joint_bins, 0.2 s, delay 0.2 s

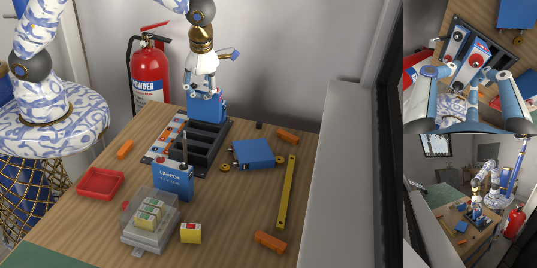R joints -8 26 3 90 7 63 98, 535 121 167, -2 14 -99, -2 -99 -14, 21, tips 0 -26 146, 5 14 140, -5 14 141. Torso joints 482. Base. Camera 823 -711 692, -26 75 -61, 94 33 0

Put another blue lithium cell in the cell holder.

128 128 128 128 128 128 128 11 128 128 128 128 128 128 128 128 128 128 128 128 128
